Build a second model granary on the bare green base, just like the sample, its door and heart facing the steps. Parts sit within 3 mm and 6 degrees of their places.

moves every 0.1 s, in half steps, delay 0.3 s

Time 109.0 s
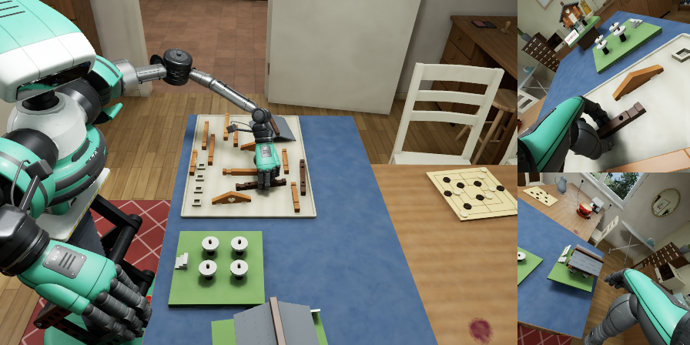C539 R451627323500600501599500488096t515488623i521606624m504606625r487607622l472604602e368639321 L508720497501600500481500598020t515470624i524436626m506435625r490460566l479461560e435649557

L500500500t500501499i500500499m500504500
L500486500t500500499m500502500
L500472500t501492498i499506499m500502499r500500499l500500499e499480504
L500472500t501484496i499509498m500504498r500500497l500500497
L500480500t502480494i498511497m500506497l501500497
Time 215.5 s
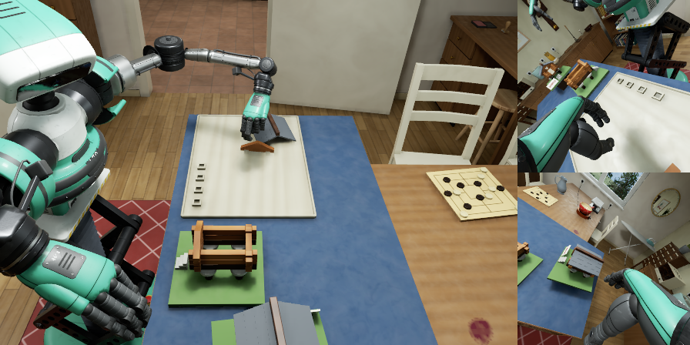C539 R451626323500600501599500488096t515488623i521606624m504606625r487607622l472604602e368639321 L499690526499600499530501595027t515474625i524433626m506432625r490460566l479461560e430640563

L511558536501490498500
L506542515502496500500
L503526503502498500500
L501512498
L500506498
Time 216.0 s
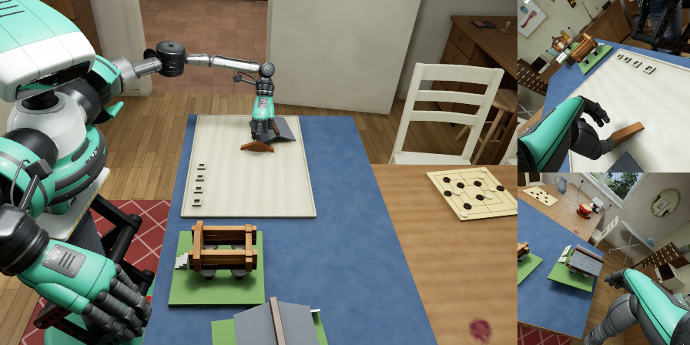C539 R451627324500600501599500488096t515488623i521606624m504606625r487607622l472604602e368639321 L505707547500600500509500600027t515474625i524433626m506432625r490460566l479461560e431646562

hold
hold
L500518500
L500534500
L500540500
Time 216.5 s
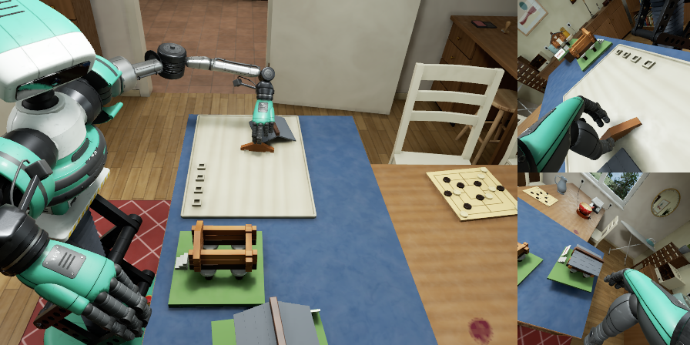C539 R451627323500600501599500488096t515488623i521606624m504606625r487607622l472604602e368639321 L505710547500600500508500600027t515474625i524433626m506432625r490460566l479461560e431646561

L500534500500500498500t500496500i500504500m500502501
L500520500t500493500i500506500m500504501
L500510500i500506500m500505500
Lt500494500i500506500m500506500
L500504500t500494500i500506500m500506500
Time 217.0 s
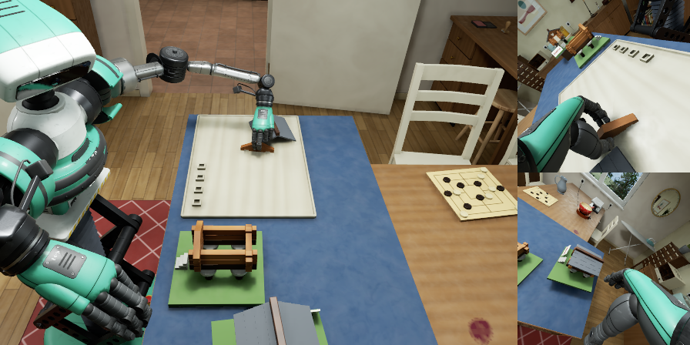C539 R451627324500600501599500488096t515488623i521606624m504606625r487607622l472604602e368639321 L505717547501600500508500600021t515471625i524436626m506434626r490460566l479461560e432649560

Lt500499500i500502500m500506500
L500500500t500496499i499503499m500502499
L500486502t501489497i499506498m500503498r500500499l500500499
L500472500t502482494i499509497m500505497r500500497l500500497
L500472500t502479492i498510496m499508496l501500497
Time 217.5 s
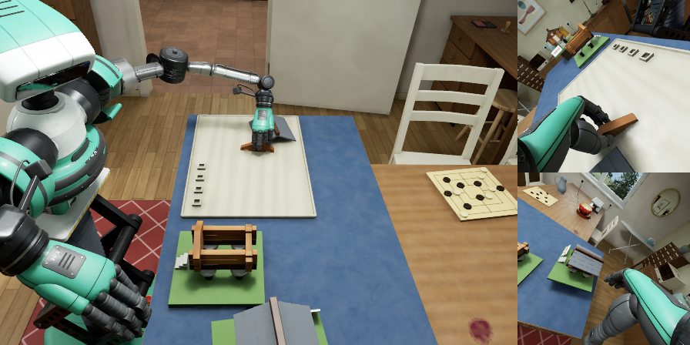C539 R451627323500600501599500488096t515488623i521606624m504606625r487607622l472604602e368639321 L505717547501600500508500600014t515468626i524440626m506440626r490460566l479461560e432649560

L500480500t502481493r500500497
Lt502481493i498511496m499510495r500500497l501499497
Lm500509496
Lr500500497
L500502500r500499497l500500498
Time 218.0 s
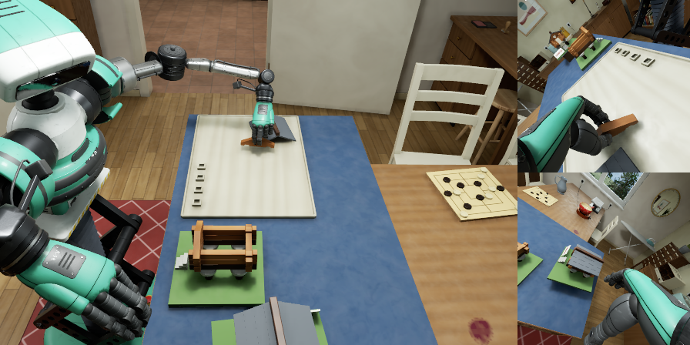C539 R451627323500600501599500488096t515488623i521606624m504606625r487607622l472604602e368639321 L505711547501600500508500600011t514466625i524440626m506440625r490460563l479461557e431647561

L500498498
L499480490500496500500t503481494r500499497l500500498
L500458475500490500500
L498442443500478500500e465470525
L496438410500466502500t503480493r500499499l500499499e462470528
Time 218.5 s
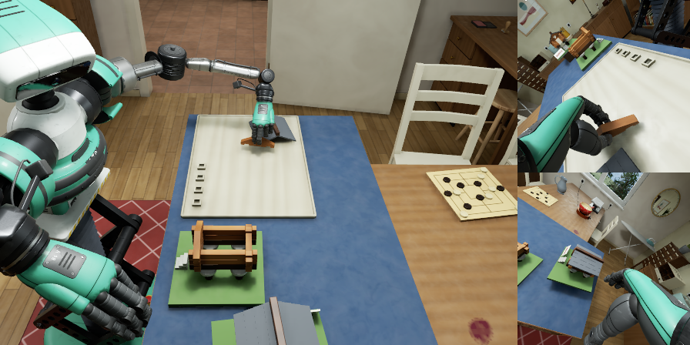C539 R451627324500600501599500488096t515488623i521606624m504606625r487607622l472604602e368639321 L505710546501600500507500600011t514466625i525441626m507440625r490460558l479460553e430647562

L494444386500458502500e463474524
L495456375498454500500
L498458369498450499500t504480493r499499499l500499499
L495468367498448500500
L495472365498448500500
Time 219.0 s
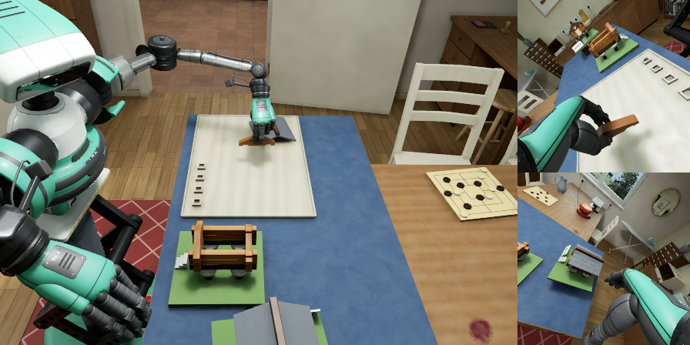C539 R451626323500600501599500488096t515488623i521606624m504606625r487607622l472604602e368639321 L504696526500600501481499598011t514466625i525441626m507440625r490459557l478459551e423642567

L495476365500450500500e530480482
L497480365500448498500e546474470
L496480363498448499500
L494484363498448499500
L497486365500448498500
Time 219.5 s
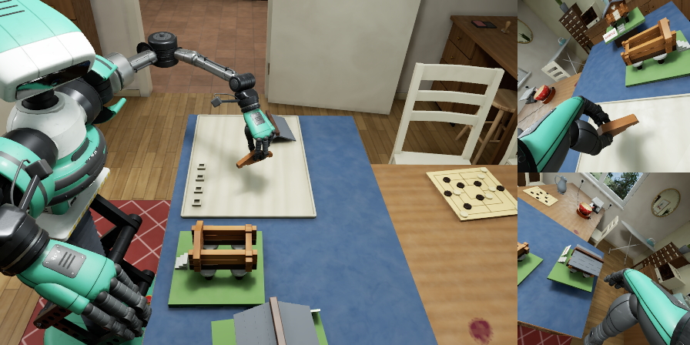C539 R451626324500600501599500488096t515488623i521606624m504606625r487607622l472604602e368639321 L503687487499600500436499577011t515466625i525441626m507440625r490458556l478458551e427637564

L497490365500446498500e586472402
L496492363500446498500e585466379
L496496363500446500500e578474361
L496494361500448498500e563476350
L493504368500450498500
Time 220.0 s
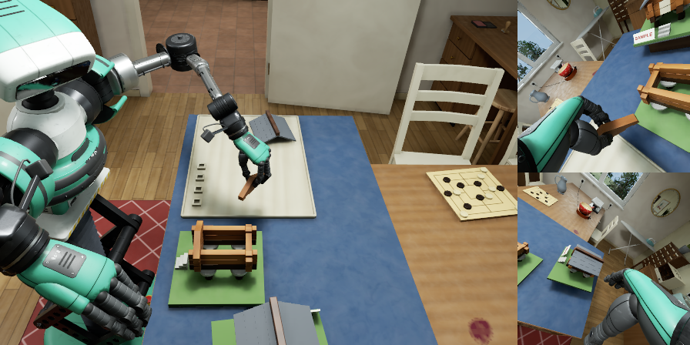C539 R451627324500600501599500488096t515488623i521606624m504606625r487607622l472604602e368639321 L501684452500600499408500539011t515466625i525441626m507440625r490458556l478458551e448631542

L494506380500454498500
L494516404498464500500
L497522433500474498500
L498524468500486498500
L499522490e498498486
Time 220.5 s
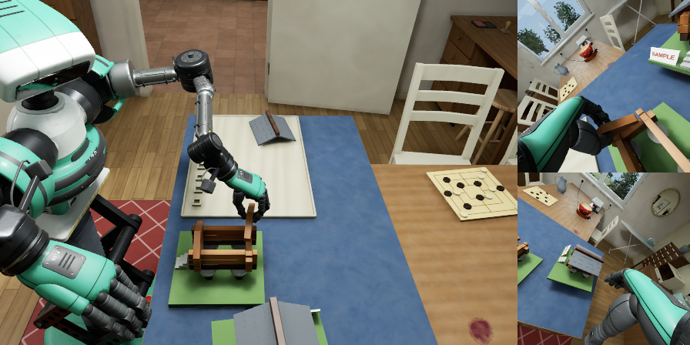C539 R451627323500600501599500488096t515488623i521606624m504606625r487607622l472604602e368639321 L499684419500600498400500498011t515466625i525441626m507440625r490458556l478458551e459630504

L500514502
hold
hold
hold
hold
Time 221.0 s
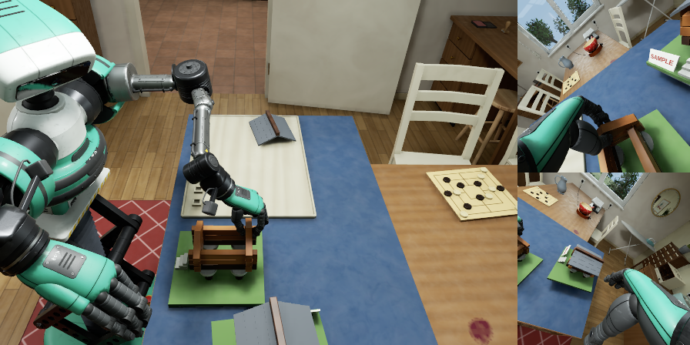C539 R451627324500600501599500488096t515488623i521606624m504606625r487607622l472604602e368639321 L499688415501600498400501492011t515466625i525441626m507440625r490458556l478458551e459631498

L500504502500500502500
L500508502503500503500
L500510502
L500510500500500500500
L500512500
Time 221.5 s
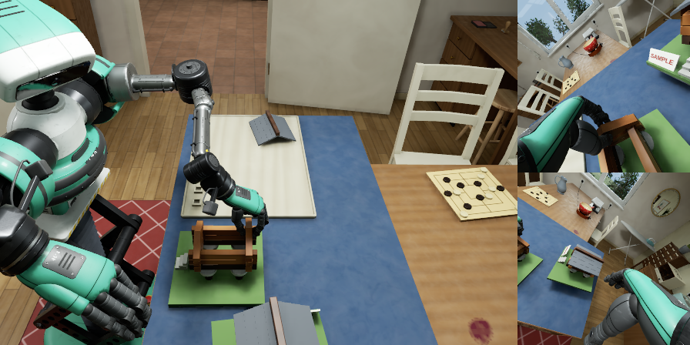C539 R451627323500600501599500488096t515488623i521606624m504606625r487607622l472604602e368639321 L499688415500600499400500492011t515466625i525441626m507440625r490458556l478458551e459631498

L500512500
L500512500
L498508500
L498506500
hold
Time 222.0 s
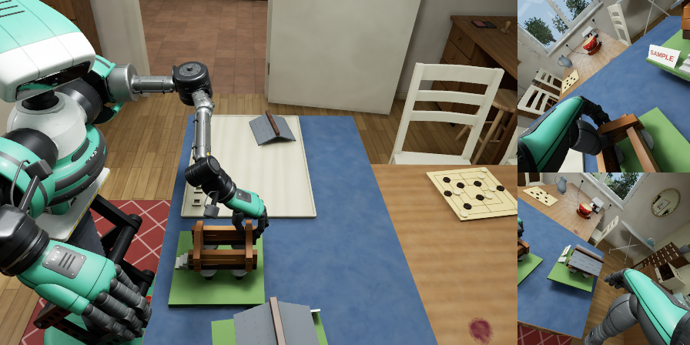C539 R451627323500600501599500488096t515488623i521606624m504606625r487607622l472604602e368639321 L500691415500600499400500492011t515466625i525441626m507440625r490458556l478458551e459632498

L500502500
hold
Lt502490497i499505498m499505498
L500504500t500499500i500501500m500501500
Lt500501500i500499500m500499500
Lt500501500i500498500m500498500
Lt500502500i500498500m500497500
Lt500502500i500497500m500497500
Lt500507500i500493500m500494500r500500503l500501503
Lt500505500i499494500m500496500r500501503
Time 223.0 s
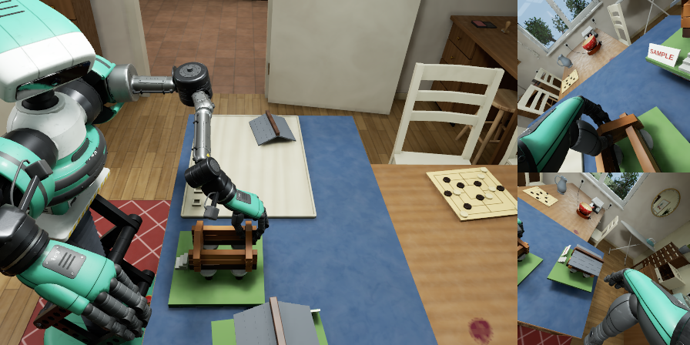C539 R451627323500600501599500488096t515488623i521606624m504606625r487607622l472604602e368639321 L499691415500600499400500492015t515468625i525439626m507438625r490458556l478458551e459633498

Lr500502507l501502506
Li499499500l501501503
hold
Lr500500502l500500502
Lr500500502
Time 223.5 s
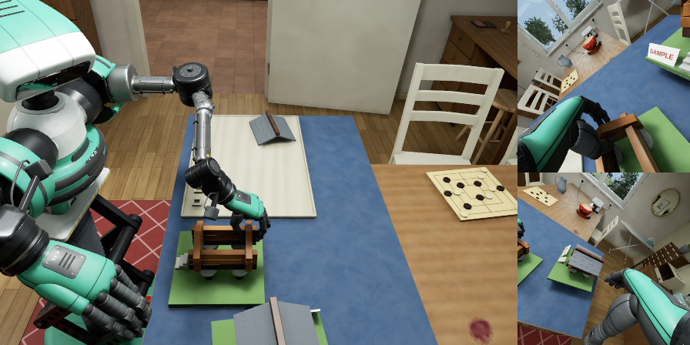C539 R451627323500600501599500488096t515488623i521606624m504606625r487607622l472604602e368639321 L499692415500600499400500492027t514474625i524432626m507433626r490460561l478460555e459633498

hold
Lr500500502l501500502
L500500500
hold
L500500500
L500492500t501498500i500501500m500501500
L500476500
L499452504
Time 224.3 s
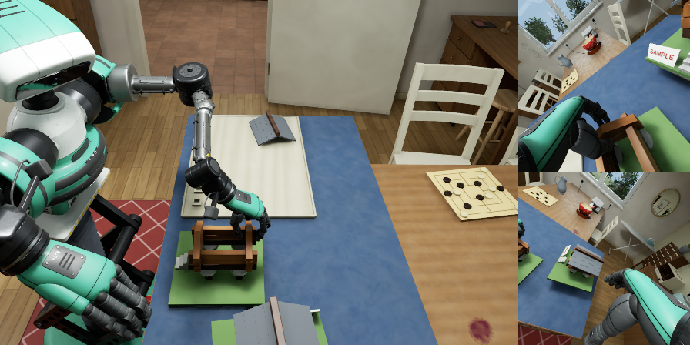C539 R451627323500600501599500488096t515488623i521606624m504606625r487607622l472604602e368639321 L500691415500600499400500492027t514474625i524432626m507433626r490460566l479461559e459633498

L501422510
L503410536e494452534
L507424577500498500500e492454572
L512448611500496500500e490470598
L515468626500496502500e482486608
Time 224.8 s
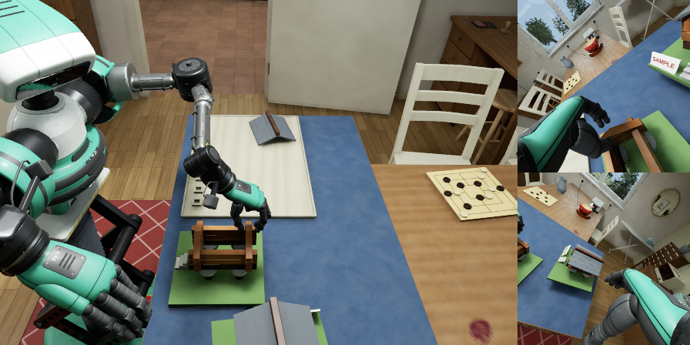C539 R451627323500600501599500488096t515488623i521606624m504606625r487607622l472604602e368639321 L500681416500600499400500492024t515472625i524433626m507434626r490460566l479461559e458629499

L515488632500496502500e475498612
L515500632500496502500e466506612
L515504632502496501500e457506608
L515508632502496500500e449508602
L513512631500496500500
